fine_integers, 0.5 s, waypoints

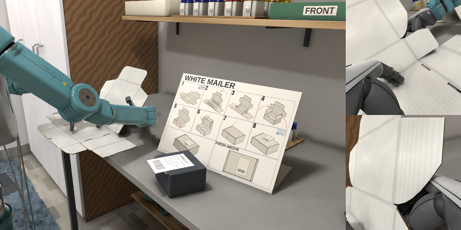R 544 -68 833, -38 79 -47, 92 39 -9, 0, tips 13 43 121, 23 48 125, 3 50 125. L 404 7 825, -10 -33 -94, -99 15 6, 95, tips 15 8 124, 21 -102 125, 4 -101 125. Base. Camera -27 -1069 1269, 61 72 -33, 77 -64 2
54436,-6827,83264,-12201,-17365,-6162,0,1251,4330,12054,2339,4773,12484,340,5017,12545,40418,672,82488,18558,-21286,2679,9469,1457,826,12386,2095,-10156,12520,401,-10131,12535,0,0,0

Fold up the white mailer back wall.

54649,-6888,83081,-12218,-17354,-6163,6,1199,5475,11459,2175,3981,12185,416,4500,12292,40108,681,81383,18398,-21075,2153,9559,1463,840,12382,2104,-10082,12546,211,-10620,12636,-8,0,1
